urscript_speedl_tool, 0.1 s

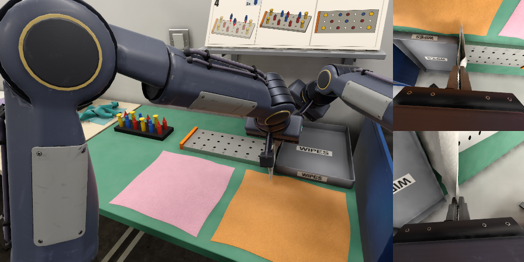R 258 335 679, -20 66 73, -73 -59 34, 2. L 175 333 515, 28 76 59, -90 0 43, 3. Base. Camera 451, -3 49 87, 100 7 0

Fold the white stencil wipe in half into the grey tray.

speedl(in_tool([-0.047, -0.063, 0.037, 0.00, 0.00, 0.00]), a=5) # right
rq_move(255) # right
speedl(in_tool([-0.019, -0.053, 0.077, 0.00, 0.00, 0.00]), a=5) # left
rq_move(254) # left
set_base([0.000, 0.000, 0.00])
